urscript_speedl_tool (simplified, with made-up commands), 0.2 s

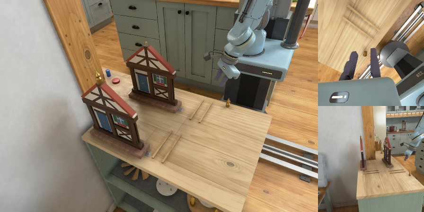R 199 570 784, -38 93 -2, -27 -9 96, 32. Base. Camera 716, -6 67 74, 100 9 0

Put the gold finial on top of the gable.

speedl(in_tool([-0.159, -0.091, 0.026, -0.52, 0.18, 0.28]), a=5)
rq_move(141)
set_base([0.000, 0.000, 0.00])
